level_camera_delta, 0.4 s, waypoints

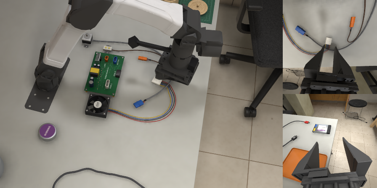R -196 1046 46, 90 44 5, 13 -14 -98, 75. L 93 1136 735, -5 100 1, 42 1 91, 31. Camera 1184, 3 86 50, 100 -3 0

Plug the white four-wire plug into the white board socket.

L502535493501502500500
